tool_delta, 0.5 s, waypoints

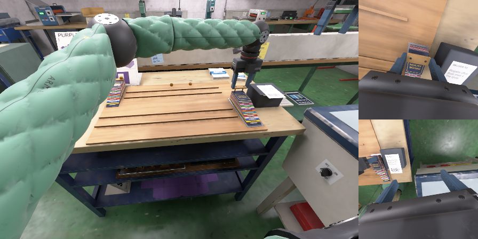R 561 92 607, 0 100 0, 97 0 24, 110. L 285 312 606, 0 100 0, 99 0 10, 57. Camera 400, 0 65 76, 100 1 0

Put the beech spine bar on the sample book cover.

R500500500500500500500 L501500510500500499496
